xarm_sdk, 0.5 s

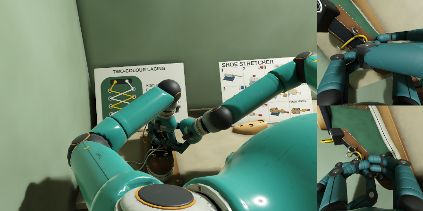R 543 -63 98, 69 42 -58, -49 -32 -81, 0, tips 0 -8 129, 12 4 129, -12 7 131. L 541 -35 103, 32 -2 -95, -88 -39 -29, 0, tips 0 6 130, 12 -4 131, -12 -2 131. Base. Camera -125 320 613, 79 -42 -44, -49 -87 -5
right.set_servo_cartesian([542.7, -62.8, 97.8, -125.8, -0.8, -58.0])
right.set_gripper_position(0)
right.move_thumb(0.0, -8.1, 128.5)
right.move_index(11.5, 4.5, 129.3)
right.move_middle(-11.5, 6.7, 130.5)
left.set_servo_cartesian([540.7, -34.5, 103.1, -163.0, -8.0, -68.7])
left.set_gripper_position(0)
left.move_thumb(0.0, 6.4, 129.7)
left.move_index(11.5, -4.3, 130.6)
left.move_middle(-11.5, -2.2, 130.9)
base.move(0.0, 0.0, 0.0)

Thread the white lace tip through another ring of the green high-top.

right.set_servo_cartesian([542.9, -62.7, 97.8, -125.8, -0.8, -58.0])
right.move_thumb(0.0, -3.6, 125.6)
right.move_index(11.5, 0.8, 127.5)
right.move_middle(-11.5, 0.1, 126.9)
left.set_servo_cartesian([540.9, -34.5, 102.6, -163.0, -8.0, -68.7])
left.move_thumb(0.0, 3.3, 127.7)
left.move_index(11.5, -3.0, 129.6)
left.move_middle(-11.5, 0.9, 128.9)
base.move(0.1, -0.1, 0.0)
